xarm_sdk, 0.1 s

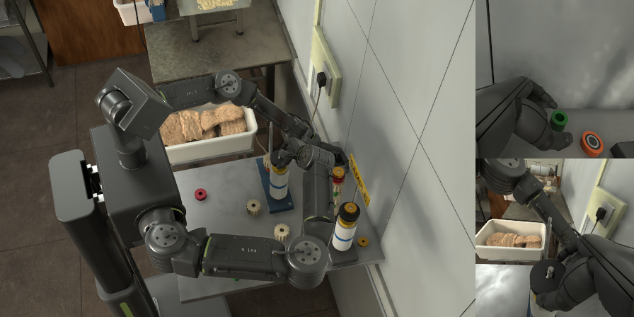R 451 44 230, -46 26 -85, 50 87 0, 31, tips 12 11 104, 13 70 105, 5 38 53, -8 36 47, -18 35 43. L 661 52 37, 0 -81 -58, -100 0 0, 26, tips 13 -13 105, 12 -66 106, 5 -37 62, -8 -34 56, -18 -33 50. Base. Camera 91 -784 1476, 16 57 -81, 95 -32 -4
right.set_servo_cartesian([450.5, 44.1, 229.8, 179.9, -32.0, 150.2])
right.set_gripper_position(325)
right.move_thumb(12.3, 10.5, 104.2)
right.move_index(13.2, 69.6, 105.5)
right.move_middle(5.5, 38.3, 52.6)
right.move_ring(-8.2, 35.8, 47.2)
right.move_little(-18.1, 34.7, 43.0)
left.set_servo_cartesian([661.2, 51.6, 37.4, 179.8, -54.4, -89.6])
left.set_gripper_position(273)
left.move_thumb(12.8, -12.9, 104.6)
left.move_index(12.5, -65.9, 105.7)
left.move_middle(5.4, -36.8, 62.0)
left.move_ring(-8.2, -33.8, 55.6)
left.move_little(-17.6, -33.3, 49.9)
base.move(0.0, 0.0, 0.0)

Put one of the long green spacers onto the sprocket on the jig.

right.set_servo_cartesian([449.9, 44.1, 230.2, 179.9, -32.0, 150.2])
right.set_gripper_position(313)
right.move_thumb(12.3, 9.5, 104.2)
right.move_index(13.2, 70.6, 105.5)
right.move_middle(5.5, 38.4, 52.5)
right.move_ring(-8.3, 35.2, 46.9)
right.move_little(-17.8, 34.7, 42.9)
left.set_servo_cartesian([661.1, 51.7, 36.4, 179.8, -54.4, -89.6])
left.set_gripper_position(103)
left.move_thumb(12.8, -24.9, 104.6)
left.move_index(12.5, -52.9, 105.7)
left.move_middle(5.4, -36.6, 61.6)
left.move_ring(-8.3, -33.8, 54.8)
left.move_little(-17.4, -33.3, 50.0)
